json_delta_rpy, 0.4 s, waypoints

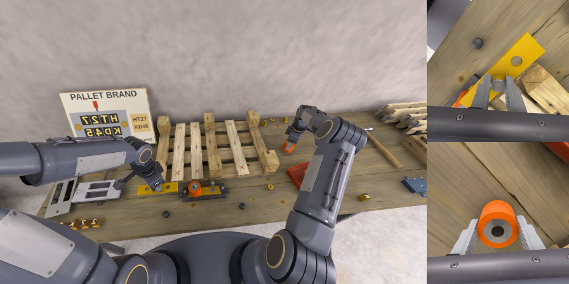R 580 -485 825, 0 0 -100, -79 62 0, 54. L 351 179 935, 0 0 -100, 79 62 0, 20. Base. Camera 52 -10 1521, 65 -7 -76, -10 -99 0

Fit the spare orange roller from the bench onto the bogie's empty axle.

{"right": {"position": {"x": -4.8, "y": 11.8, "z": 86.8}, "rotation": {"roll": -0.4, "pitch": -0.3, "yaw": -0.3}, "grip": 0.40}, "left": {"position": {"x": -0.6, "y": 0.3, "z": 1.3}, "rotation": {"roll": 0.1, "pitch": -0.2, "yaw": 0.0}, "grip": 0.00}, "base": {"forward": 0.1, "left": 0.1, "turn_left": 0.0}}
